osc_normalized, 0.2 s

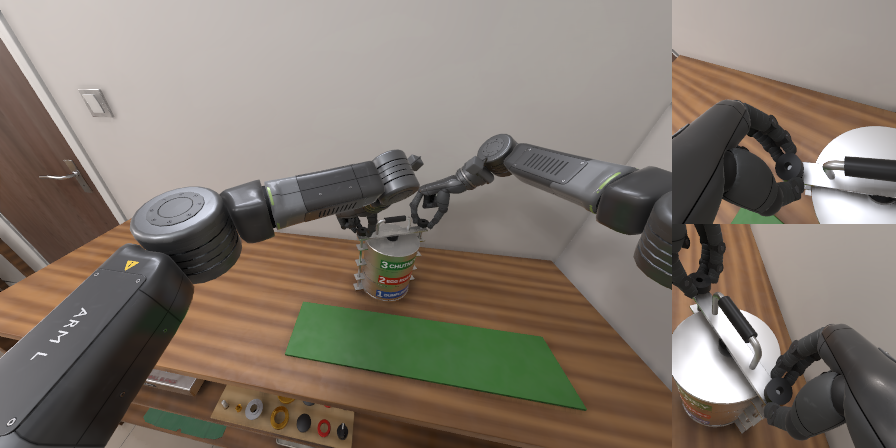R 631 -246 222, -17 18 -97, 73 69 0, 23, tips 15 26 125, 24 64 126, 6 65 125, -10 43 56, -22 42 51. L 591 -74 222, 16 -18 -97, -73 -68 1, 23, tips 16 -27 124, 24 -64 125, 6 -65 124, -10 -42 59, -22 -41 53. Base. Head -1 29. Camera 120 -3 550, 83 -1 -55, -1 -100 0

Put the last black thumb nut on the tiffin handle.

[0.001, -0.005, -0.002, -0.010, 0.002, -0.429, 0.50, -0.003, -0.009, 0.000, 0.000, 0.010, 0.000, 0.000, 0.006, 0.000, 0.000, 0.000, 0.000, 0.000, 0.000, 0.000, 0.004, 0.000, 0.000, -0.011, 0.001, -0.421, 0.84, -0.001, 0.008, 0.006, 0.000, 0.000, 0.000, 0.000, 0.000, 0.000, 0.000, 0.000, 0.000, 0.000, 0.000, 0.000, 0.000, 0.000, 0.000, 0.000, 0.000]
